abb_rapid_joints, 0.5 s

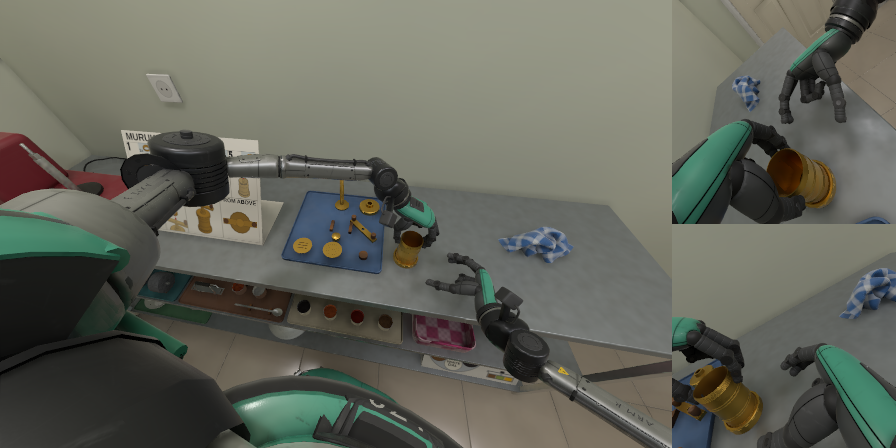R joints 34 59 -78 114 -37 -33 168, 455 -94 54, 36 79 -49, 91 -42 0, 83, tips 15 -2 125, 24 96 125, 6 96 125, -10 40 66, -21 39 60. L joints 79 32 -95 87 93 -42 -27, 495 -2 83, 1 0 -100, -26 96 0, 49, tips 16 -14 124, 24 -80 125, 6 -78 125, -10 -42 56, -22 -42 51. Torso joints 306. Base. Head 23 46. Camera 101 31 559, 59 27 -76, 39 -92 -3
T_ROB_R: MoveAbsJ [34.5,59.3,-77.8,113.6,-37.2,-32.9,168.4], vmax, fine, tool0;
T_ROB_R: g_MoveTo 83.3;
T_ROB_R: Set_thumb [14.9,-2.1,124.6];
T_ROB_R: Set_index [23.8,96.0,125.4];
T_ROB_R: Set_middle [6.0,96.4,125.3];
T_ROB_R: Set_ring [-10.0,40.2,66.3];
T_ROB_R: Set_little [-21.0,38.7,59.9];
T_ROB_L: MoveAbsJ [78.9,32.3,-94.8,87.0,93.5,-42.1,-26.6], vmax, fine, tool0;
T_ROB_L: g_MoveTo 49.2;
T_ROB_L: Set_thumb [16.1,-14.5,124.2];
T_ROB_L: Set_index [24.2,-79.6,125.4];
T_ROB_L: Set_middle [5.9,-77.8,125.1];
T_ROB_L: Set_ring [-9.8,-42.0,56.1];
T_ROB_L: Set_little [-22.0,-41.6,50.7];
Set_torso [306.4];
Set_base [0.0,0.0,0.0];
Set_head [23.0,45.8];

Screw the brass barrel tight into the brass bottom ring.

T_ROB_R: MoveAbsJ [34.5,59.3,-77.8,113.5,-37.2,-32.8,168.4], vmax, fine, tool0;
T_ROB_R: g_MoveTo 83.5;
T_ROB_R: Set_thumb [15.0,-2.4,124.6];
T_ROB_R: Set_index [23.0,96.3,125.4];
T_ROB_R: Set_middle [6.0,96.6,125.3];
T_ROB_R: Set_ring [-10.1,40.3,65.5];
T_ROB_R: Set_little [-20.7,38.7,60.0];
T_ROB_L: MoveAbsJ [75.4,12.7,-84.9,52.3,113.1,-80.8,-95.3], vmax, fine, tool0;
T_ROB_L: g_MoveTo 34.4;
T_ROB_L: Set_thumb [16.1,-44.5,117.2];
T_ROB_L: Set_index [22.2,-63.0,122.6];
T_ROB_L: Set_middle [6.0,-64.0,121.0];
T_ROB_L: Set_ring [-9.9,-43.0,56.0];
T_ROB_L: Set_little [-21.4,-41.8,51.3];
